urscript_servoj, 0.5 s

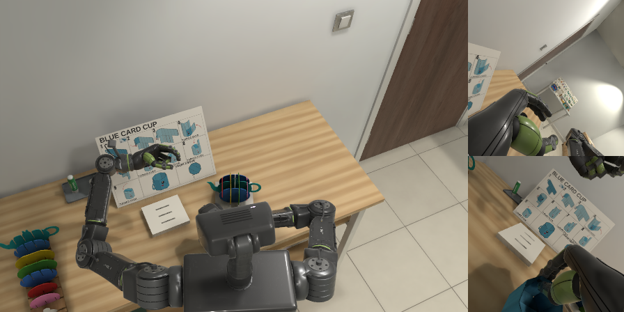R joints 64 19 -89 120 21 -77 71, 395 79 110, 14 11 -98, 84 52 17, 0, tips 15 41 124, 24 50 125, 6 51 125, -10 43 56, -22 42 51. L joints 46 43 -23 78 134 -75 26, 499 180 352, -49 -87 3, -87 49 6, 31, tips 15 -24 124, 23 -70 125, 7 -70 125, -10 -40 66, -21 -39 60. Torso joints 420. Base. Camera -498 86 1643, 62 -7 -79, -7 -100 3
servoj([1.1223, 0.3241, -1.5578, 2.0861, 0.3719, -1.3426, 1.2426]) # right
rq_move(255) # right
set_thumb([0.015, 0.041, 0.124]) # right
set_index([0.024, 0.050, 0.125]) # right
set_middle([0.006, 0.051, 0.125]) # right
set_ring([-0.010, 0.043, 0.056]) # right
set_little([-0.022, 0.042, 0.051]) # right
servoj([0.8002, 0.7460, -0.4079, 1.3679, 2.3355, -1.3036, 0.4462]) # left
rq_move(172) # left
set_thumb([0.015, -0.024, 0.124]) # left
set_index([0.023, -0.070, 0.125]) # left
set_middle([0.007, -0.070, 0.125]) # left
set_ring([-0.010, -0.040, 0.066]) # left
set_little([-0.021, -0.039, 0.060]) # left
set_torso([0.420])
set_base([0.000, 0.000, 0.0000])

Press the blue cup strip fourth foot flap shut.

servoj([1.0903, 0.3505, -1.5867, 1.9600, 0.3343, -1.1896, 1.2122]) # right
set_thumb([0.021, 0.076, 0.105]) # right
set_index([0.018, 0.031, 0.116]) # right
set_middle([0.004, 0.032, 0.113]) # right
servoj([0.8001, 0.7471, -0.4069, 1.3676, 2.3366, -1.3042, 0.4464]) # left
rq_move(173) # left
set_middle([0.006, -0.070, 0.125]) # left
